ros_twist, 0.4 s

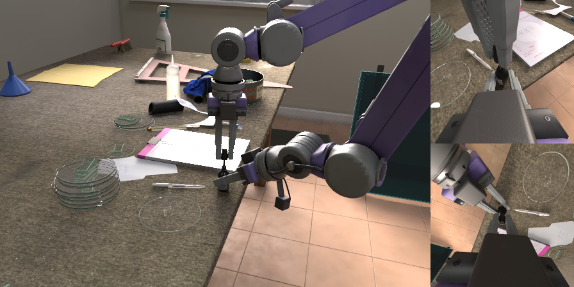R 494 -84 96, 0 0 -100, 95 32 0, 16. L 493 -85 28, 71 -39 -58, -48 -88 0, 27. Camera 315 645 481, 24 -87 -43, -96 -28 3

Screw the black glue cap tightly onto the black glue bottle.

right_twist: {linear: {x: 0.000, y: 0.000, z: -0.055}, angular: {x: 0.00, y: 0.00, z: 0.00}}
right_gripper: {position: 0.001}
left_twist: {linear: {x: 0.000, y: 0.000, z: 0.000}, angular: {x: 0.00, y: 0.00, z: 0.00}}
left_gripper: {position: 0.000}
